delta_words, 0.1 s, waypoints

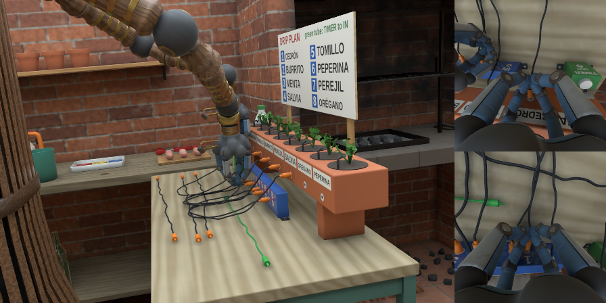R -6 394 1397, 1 99 15, 43 -14 89, 2, tips 0 -10 176, 9 0 176, 0 11 176, -10 -2 176. L 18 304 1548, 9 99 -13, -81 14 57, 4, tips 0 13 177, 9 1 176, 2 -11 177, -10 2 176. Base. Camera 434, -2 20 98, 100 9 0

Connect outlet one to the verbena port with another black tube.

R right 6 down 1 away 2 tipaway 1 cw 1 tipright 2 close 2t500522484i468500474m500467473r534503473 L right 6 down 1 away 2 tipright 2 close 4t500490494i487498492m498515491r513498492 B500500500
